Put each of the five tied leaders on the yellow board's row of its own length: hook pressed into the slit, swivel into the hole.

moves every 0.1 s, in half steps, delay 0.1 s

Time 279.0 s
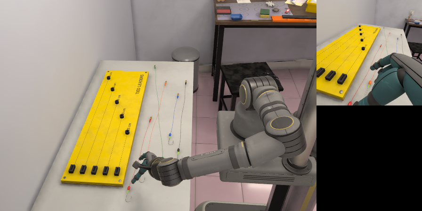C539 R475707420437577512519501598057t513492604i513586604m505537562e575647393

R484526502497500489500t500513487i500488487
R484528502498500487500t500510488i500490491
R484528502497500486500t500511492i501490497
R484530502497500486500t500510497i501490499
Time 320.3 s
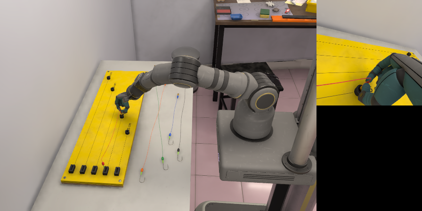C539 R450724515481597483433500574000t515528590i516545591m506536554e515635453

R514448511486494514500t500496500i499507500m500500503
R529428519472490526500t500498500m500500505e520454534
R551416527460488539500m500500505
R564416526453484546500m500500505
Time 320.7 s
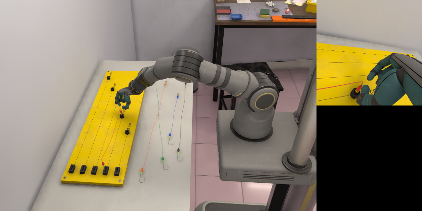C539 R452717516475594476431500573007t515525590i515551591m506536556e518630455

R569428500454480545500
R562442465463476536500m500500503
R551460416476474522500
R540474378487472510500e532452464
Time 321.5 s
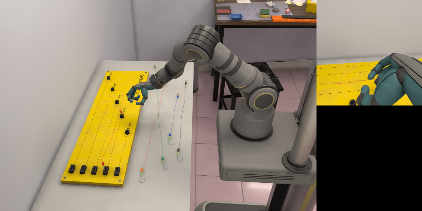C539 R468700494463572441415499552007t515525590i515553591m506536562e529614458

R527556359500468497500e495508459
R524572365499468499500e479526461
R522580371500468500500e470540462
R520584375500468500500e467548460
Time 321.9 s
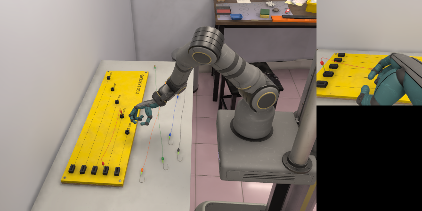C539 R474708469475572435407500536007t515525590i515553591m506536562e530613451

R521588392500474500500e461556463
R520590416500482500500e458564468
R515582447500490500500e461562480
R508566472e470554488
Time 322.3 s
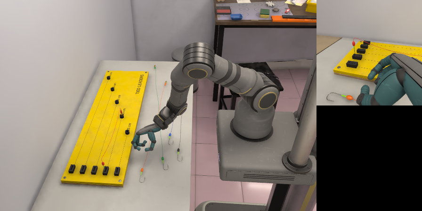C539 R477723450485572432402499520007t515525590i515553591m506536562e523622445

R504540490
hold
hold
hold
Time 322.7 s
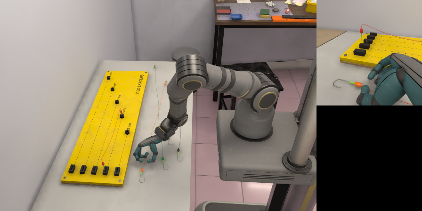C539 R478731446487572432402499518007t515525590i515553591m506536562e519629443

hold
R493508490499498499500
R485514480
R481524473
R483526475
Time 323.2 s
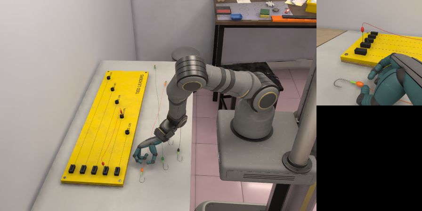C539 R478733445488572432402500518007t515525590i515553591m506536562e519630443

R490524482501498499500
R496518490
R497510497
hold
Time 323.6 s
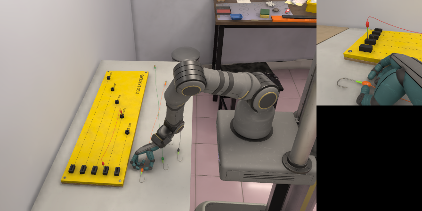C539 R475737441489572432401500517007t515525590i515553591m506536562e518633442

hold
Ri500501501
hold
Ri499501501
Rt499505501i500496501
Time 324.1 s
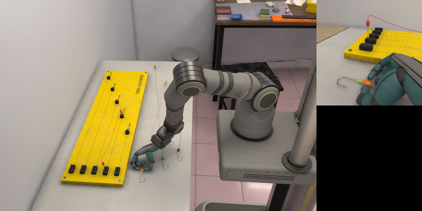C539 R475737441489572432401500517007t515525590i515553591m506536562e518634442

hold
Rt500504500i501495500
Rt500498500i501495500
Ri500495500
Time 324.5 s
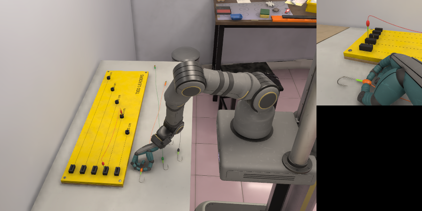C539 R475737441489572432401500517002t515529591i515549592m506536562e518634442

Rt500501499i500498499
Rt500506497i501497497m500500498
Rt500510496i501495496m500500497
R500498500t500507497i501496497
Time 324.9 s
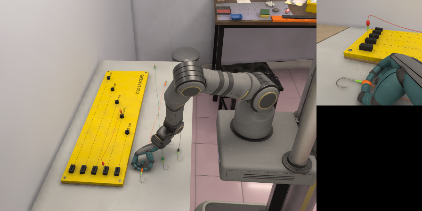C539 R475737441489572432401501517000t515528590i516546591m506536561e518634442

R500496500t500504499i500497499m500500497
R500490500t500503500i500498500m500500497
R500482500t500503499
R499472501i500497499m500500497
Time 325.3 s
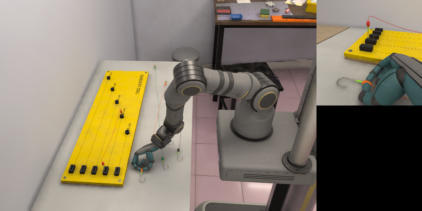C539 R475737441489572432401501517000t515530590i516547591m506536558e518633442

R499464501t501504498i501496498
R497462503501498504500
R494466506506494511500e511480494
R488466513513488521500m500501499e508490491
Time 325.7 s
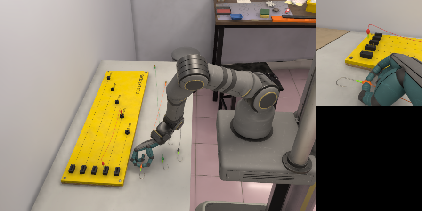C539 R475731441488573432401499516000t515530590i516546591m506536555e520629442

R481462523522480535500
R475454529529474548500
R471448533535470556500
R468444533538468559500i500495498
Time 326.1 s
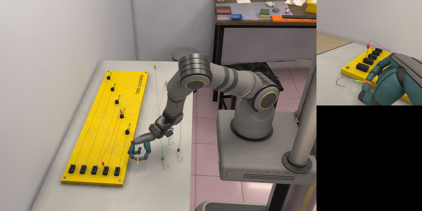C539 R471724445480578440403477503000t515530590i516546592m506537554e521627441

R468444533541466559500t501505498m500500499e497506500
R468442533542466557500t500506497i501494497e499504496
R468444533545466551500t500507497i501493496e501502493
R470444532550468546500t501508496i502492495e507494490
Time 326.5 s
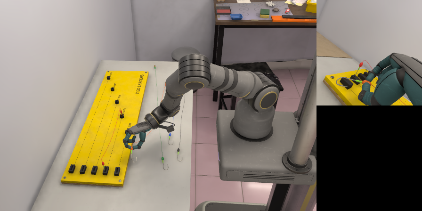C539 R466715451463581454418449475000t515530590i516546592m506537554e521627441

R470444532557470541500m500501499e514486483
R470442532562472537500t501509496i502491495e519482477
R470444532564474537500e519484474
R471444530563474536500
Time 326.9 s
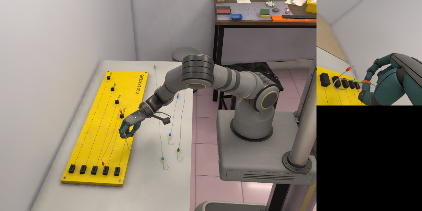C539 R460705457450583475438445444000t515530590i519546592m506538553e523626438

R472448529561476534500
R475454526553480529500
R481466520543484522500
R488478513527490515500
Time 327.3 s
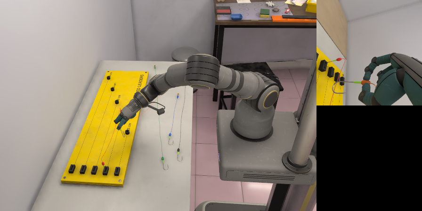C539 R455697462437577495457459419000t514529591i521545592m506538553e526623435

R495488509t503509495
R497494506506498503500t503506497i496495497
Rt502505498i495496498
R500500500m500499501
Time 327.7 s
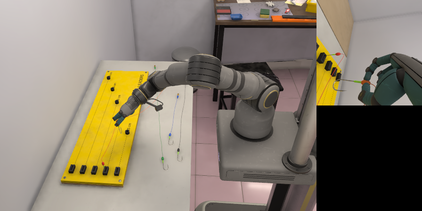C539 R454694464433574500462465414000t515529591i518546592m506538553e527623434

Ri499496498
Ri501497498
hold
B504498500
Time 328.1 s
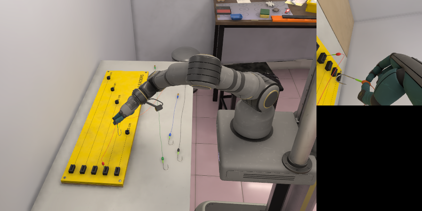C539 R454695464433574500462465414000t516530591i516546592m506537553e527623433

B515493500
B529486500
B541480500
B548477499
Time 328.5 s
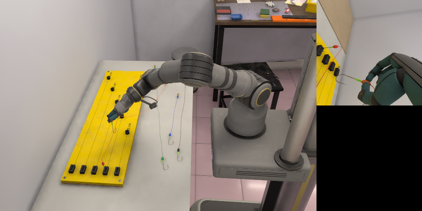C539 R446694468433574500462465414000t516530591i516546592m506537553e521623437

B549477499
B545479500
B536483500
Rt499504498i500495498 B523488500
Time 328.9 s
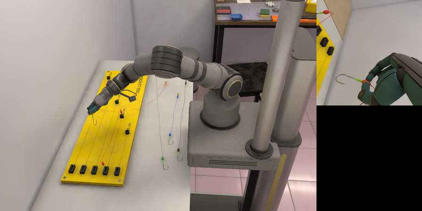C539 R426695480433575500462465414000t516530591i516546592m506537553e502623449

B510495500
hold
hold
hold
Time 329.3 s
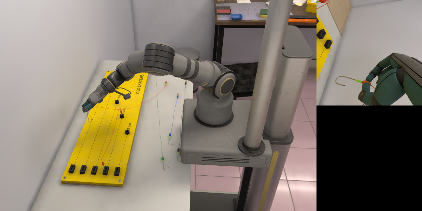C539 R423695483433574500462465414000t515530591i515546592m506537553e496623452

hold
hold
hold
R500504483504496501500
R498510462509494503500
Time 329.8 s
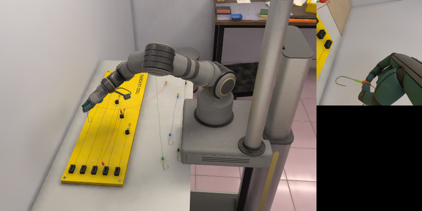C539 R423695483433574500462465414000t515530591i515546592m506537553e496623452

R496520424517488505500
R494526394526482508500e534506439
R495534370530476509500e542510427
R494536359534474511500e548516424
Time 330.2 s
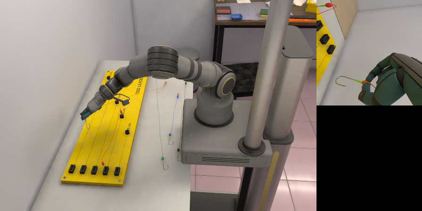C539 R422697472431573502468472410000t515530591i515546592m506537553e499623446

R494540356534474511500e550520428
R493542363531476511500e547524434
R496546388526482508500e533530448
R497546419519486507500t500505498i501494497e519532463
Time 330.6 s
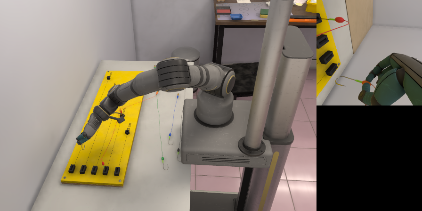C539 R420704448427568505483489402000t515530591i515546593m506537553e507626434

R499542455t500506497i501494496
R498532479t500505498i501495497
R500518494
hold
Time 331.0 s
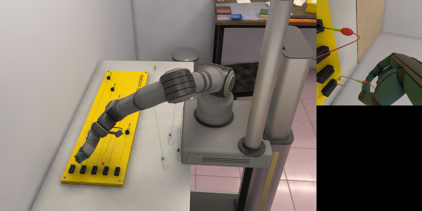C539 R420711437424565506490497401000t515530591i515546592m506537553e509631429

R500502503500500500500
hold
hold
hold
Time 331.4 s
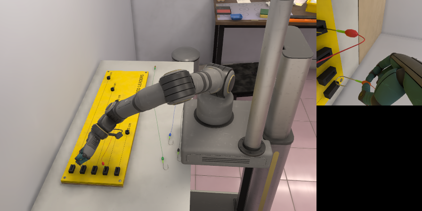C539 R420712437424565506490497401000t515529591i515546592m506537553e509632429

hold
hold
R500498503
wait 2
R499498501
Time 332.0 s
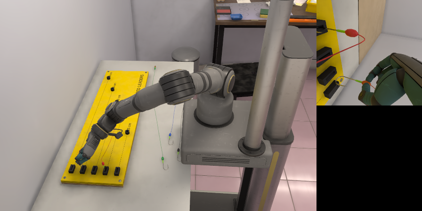C539 R420712437424565506490497401000t515529591i515546592m506537553e508632429

R499498501500498500500
R500502503499494499500
R500506506496490499500
R500510506496488499500
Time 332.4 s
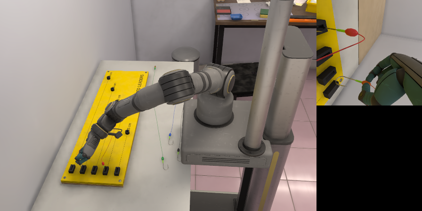C539 R420712437424565504491497400000t515529591i515546592m506537553e508632429

R500510506496488499500
R500510503
R500512503
R499512501
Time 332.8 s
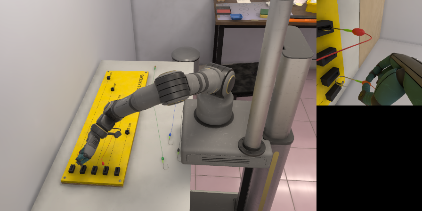C539 R420714437425566498497495400000t515529591i515546592m506537553e505634431

R499512501
R500512503
R500512503
hold
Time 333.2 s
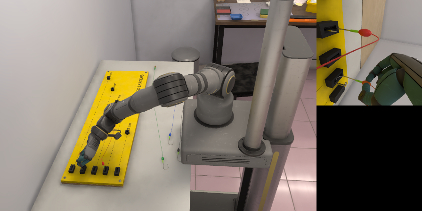C539 R420717438425566498498495400000t515530591i515546592m506537553e504635431

hold
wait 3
Ri501496498m500500501
R500500500t500501498i500500498m500500504
Rt500497499i499506499m499500506
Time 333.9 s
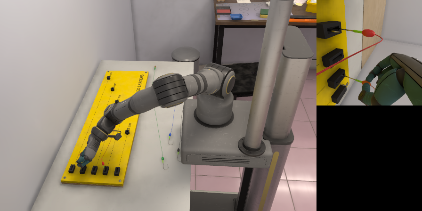C539 R420717438425566498498495400000t515530591i516546592m506537554e504636431

Rt500495500i499508499m499501506
Ri499507500
Rm500500502
Rt500499500i500501500
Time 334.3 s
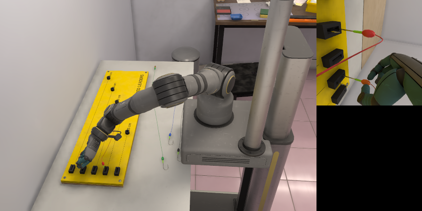C539 R420717437425566498498495400007t515526591i515553591m505538560e504636431

hold
Rm500499501
hold
R499498501497504494500
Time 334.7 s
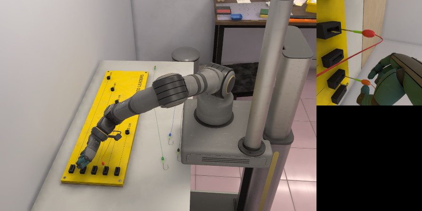C539 R420717437425566498498495400008t515525591i515554591m505537561e504636431

R499496501495514482500m500500501
R497494500492526465500e510476504
R497494500491536449500
R494494500489544439500
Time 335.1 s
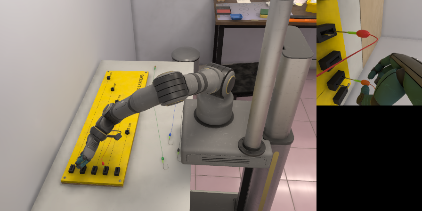C539 R420717437431572501490493401008t515525591i515554591m505537562e504634432

R493494502487548435500
R493494502487548438500
R493492502490542446500e489494514
R496494501492532459500e490504507
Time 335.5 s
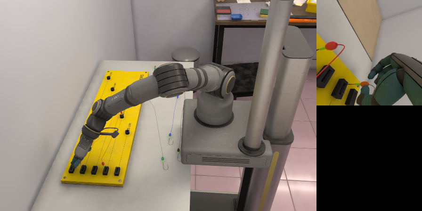C539 R420717437463592510463495407008t515525591i515554591m505537563e504629435

R497496503495520476500
hold
hold
hold
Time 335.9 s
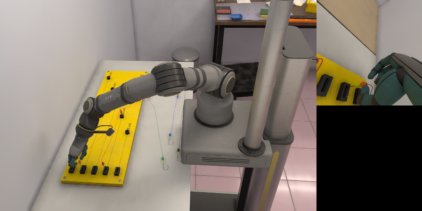C539 R420717437481598511449500414008t515525591i515554591m505537563e503630436

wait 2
R501502501
Rt500502500i500497500
R501502501500500497500t500505500i500495500
Rt500504500
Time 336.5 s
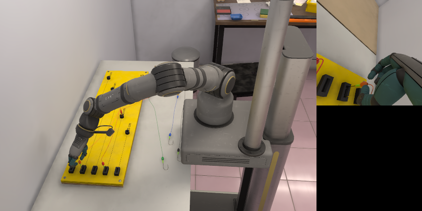C539 R420717437482598511449500414007t515526590i515553592m505537563e503630436

Rt500503500i501495500
Ri501495500
Rt500502500i501495500
Rt500503500i500495500
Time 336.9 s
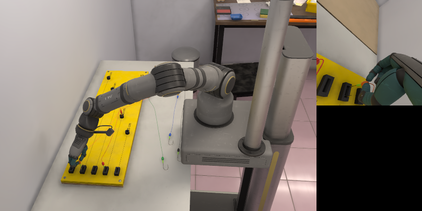C539 R420717437483598511449500414000t515529591i516547592m505537563e502630436

Rt500501499i500498499
Rt501503497i501496497m500500498
Rt501506497i501494497
R500500503i501494497m500500497
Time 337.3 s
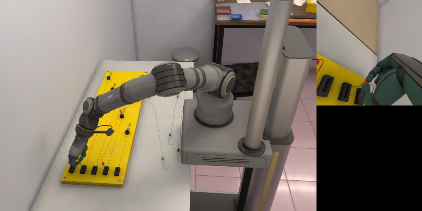C539 R420717437483598511449500414000t515529590i516545592m505537562e502630436

R500504503t501507497
R500510503t501508496i502493496m500500498
R500514503m500500498
R500518503
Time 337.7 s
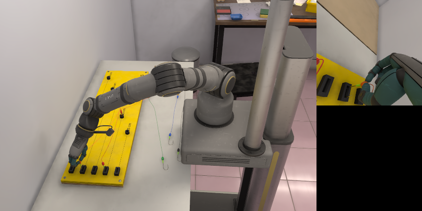C539 R420717437483598510449500414000t515529590i517545592m505537559e502630436

R500520503t500509496i499492495m500500498
R500522503
Rt502510496i500489494
hold
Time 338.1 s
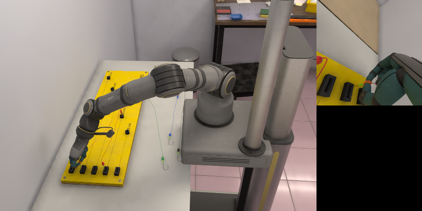C539 R420719437483598510449500414000t514530590i516546592m505537556e502631436

Rt502511495i502488494
R501508504500500500500
Rt502513495i502488493m500500499
hold
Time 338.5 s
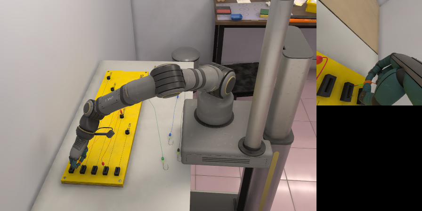C539 R420719437482598510449500414000t514530590i516546592m505537556e502631436

Rt502514494i502487492
Rt503514493i503486491
R500506503t503512494i503489493
R499502501t502505498i501497497m500499503
Rt501498500i499505499m500500507
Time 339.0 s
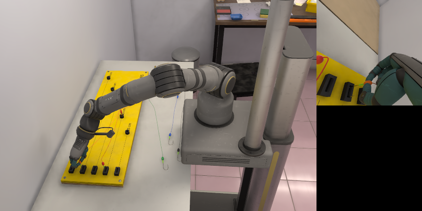C539 R421719437482598511449500414000t513530590i516546592m505537555e502631436

R500500500t501495501i499508500m500500506
R500498500i499508500m500500505
R501494501i499505501m500500503
R501490501i500501500m500501504
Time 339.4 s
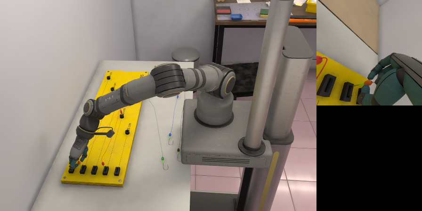C539 R420719437482598511449500414007t514526591i515554591m505536560e502630436

R501488501m500501504
R500490500i500499500
hold
hold
